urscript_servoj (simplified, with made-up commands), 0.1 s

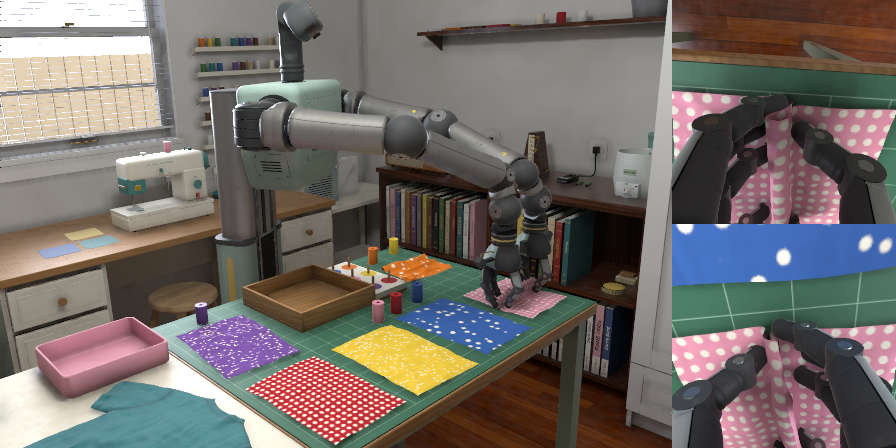R joints 89 -1 -122 55 -63 17 -4, 620 -35 19, -1 0 -100, -89 45 1, 26, tips 0 -22 145, 23 0 147, 0 22 147, -23 14 147. L joints 86 -6 -132 32 -61 31 -68, 681 87 19, 0 0 -100, 90 -44 0, 19, tips 0 15 146, 23 -6 147, 0 -21 147, -23 -11 147. Torso joints 754. Base. Camera 796 -1493 624, -38 89 -27, 92 38 -4
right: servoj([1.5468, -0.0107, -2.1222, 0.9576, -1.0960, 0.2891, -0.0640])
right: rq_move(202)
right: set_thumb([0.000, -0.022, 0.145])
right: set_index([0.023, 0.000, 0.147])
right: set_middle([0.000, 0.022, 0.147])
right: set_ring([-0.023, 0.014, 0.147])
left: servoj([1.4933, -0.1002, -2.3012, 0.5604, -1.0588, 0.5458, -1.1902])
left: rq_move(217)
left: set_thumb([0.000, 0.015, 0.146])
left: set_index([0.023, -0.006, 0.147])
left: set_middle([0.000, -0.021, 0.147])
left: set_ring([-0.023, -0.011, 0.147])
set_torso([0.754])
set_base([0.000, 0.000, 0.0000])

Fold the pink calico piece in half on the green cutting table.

right: servoj([1.5417, -0.0141, -2.1244, 0.9526, -1.0970, 0.2936, -0.0648])
right: rq_move(211)
right: set_thumb([0.000, -0.018, 0.145])
right: set_ring([-0.023, 0.015, 0.146])
left: servoj([1.4893, -0.1011, -2.3051, 0.5578, -1.0605, 0.5497, -1.1914])
left: rq_move(251)
left: set_thumb([0.000, 0.008, 0.145])
left: set_index([0.023, 0.000, 0.147])
left: set_middle([0.000, -0.021, 0.146])
left: set_ring([-0.023, -0.006, 0.147])
set_base([0.000, 0.000, 0.0002])
